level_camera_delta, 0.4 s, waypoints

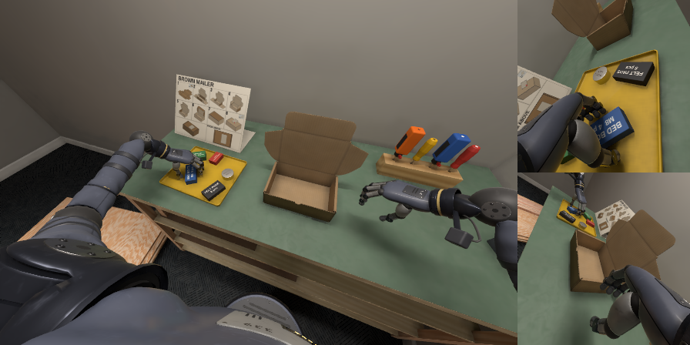R 337 451 253, -12 98 13, -64 -18 75, 49, tips 15 14 124, 21 79 125, 4 79 126, -12 79 121, -27 82 109. L -298 573 496, 4 100 1, -97 4 -25, 69, tips 15 -5 124, 21 -88 125, 4 -89 125, -13 -89 121, -28 -91 109. Base. Head 19 49. Camera 1475, 0 75 66, 100 0 0

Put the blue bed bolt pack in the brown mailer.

R500501500500500500499t500500500m500500500r500500500l500500500 L500500500500500500488t500494500i500506500m500506500r500506500l500507501 B500500500 E496500
